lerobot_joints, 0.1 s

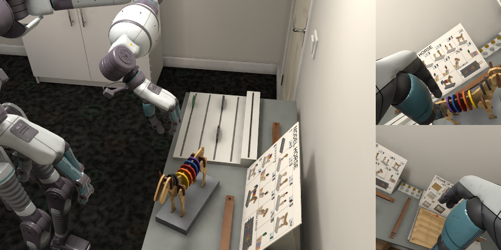R joints 79 78 -41 110 78 -86 28, 600 -478 532, 1 0 -100, 100 0 1, 119, tips 21 -14 152, 30 130 154, 6 130 155. L joints 100 31 -97 115 44 -84 94, 662 -21 307, 13 0 -99, -99 -6 -13, 4, tips 21 -40 153, 24 -76 155, 9 -54 92. Torso joints 560. Base. Camera 1032 -919 1152, -24 72 -65, 95 30 -2
{"right_j1.pos": 78.9, "right_j2.pos": 77.8, "right_j3.pos": -41.3, "right_j4.pos": 109.9, "right_j5.pos": 77.9, "right_j6.pos": -86.0, "right_j7.pos": 27.7, "right_grip.pos": 100, "right_thumb_x.pos": 21.3, "right_thumb_y.pos": -13.6, "right_thumb_z.pos": 151.9, "right_index_x.pos": 29.9, "right_index_y.pos": 129.6, "right_index_z.pos": 153.6, "right_middle_x.pos": 5.8, "right_middle_y.pos": 130.3, "right_middle_z.pos": 154.5, "left_j1.pos": 100.5, "left_j2.pos": 30.9, "left_j3.pos": -97.2, "left_j4.pos": 115.5, "left_j5.pos": 43.8, "left_j6.pos": -83.6, "left_j7.pos": 93.5, "left_grip.pos": 4, "left_thumb_x.pos": 21.4, "left_thumb_y.pos": -40.4, "left_thumb_z.pos": 153.2, "left_index_x.pos": 23.7, "left_index_y.pos": -75.9, "left_index_z.pos": 154.5, "left_middle_x.pos": 8.8, "left_middle_y.pos": -54.2, "left_middle_z.pos": 92.5, "t1.pos": 559.9, "forward.pos": 0.0, "left.pos": 0.0, "turn_left.pos": 0.0}

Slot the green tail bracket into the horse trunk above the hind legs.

{"right_j1.pos": 79.0, "right_j2.pos": 77.8, "right_j3.pos": -41.3, "right_j4.pos": 110.0, "right_j5.pos": 77.8, "right_j6.pos": -86.2, "right_j7.pos": 27.8, "right_grip.pos": 100, "right_thumb_x.pos": 21.2, "right_thumb_y.pos": -13.5, "right_thumb_z.pos": 151.9, "right_index_x.pos": 30.0, "right_index_y.pos": 129.5, "right_index_z.pos": 153.6, "right_middle_x.pos": 5.7, "right_middle_y.pos": 130.2, "right_middle_z.pos": 154.5, "left_j1.pos": 99.9, "left_j2.pos": 38.3, "left_j3.pos": -98.4, "left_j4.pos": 119.8, "left_j5.pos": 42.2, "left_j6.pos": -83.0, "left_j7.pos": 93.4, "left_grip.pos": 3, "left_thumb_x.pos": 21.3, "left_thumb_y.pos": -40.6, "left_thumb_z.pos": 153.2, "left_index_x.pos": 23.6, "left_index_y.pos": -76.1, "left_index_z.pos": 154.5, "left_middle_x.pos": 8.8, "left_middle_y.pos": -54.2, "left_middle_z.pos": 92.6, "t1.pos": 560.0, "forward.pos": 0.1, "left.pos": -0.1, "turn_left.pos": 0.0}
